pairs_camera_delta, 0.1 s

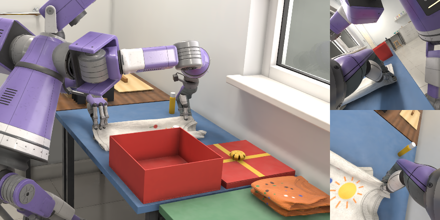R 81 29 2156, 10 100 0, -36 3 93, 0, tips 15 37 125, 21 52 126, 4 51 127, -12 47 122. L -258 62 1991, 11 99 -12, -44 16 88, 0, tips 13 -39 125, 22 -51 126, 3 -51 125, -13 -47 122. Base. Camera 753, 6 -95 -32

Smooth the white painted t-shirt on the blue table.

R: position x=-5 y=+2 z=+11 rotation rx=+0.1 ry=+0.0 rz=-0.1 thumb thumb_x=+7 thumb_y=+48 thumb_z=-29 index index_x=-4 index_y=-29 index_z=-16 middle middle_x=+1 middle_y=-17 middle_z=-10 ring ring_x=+0 ring_y=+0 ring_z=+0 | L: position x=-5 y=+2 z=+11 rotation rx=+0.0 ry=+0.2 rz=-0.5 thumb thumb_x=+9 thumb_y=-46 thumb_z=-28 index index_x=-4 index_y=+28 index_z=-15 middle middle_x=+2 middle_y=+13 middle_z=-7 ring ring_x=+0 ring_y=+0 ring_z=+0 | base forward=+0 left=+0 turn_left=+0.0
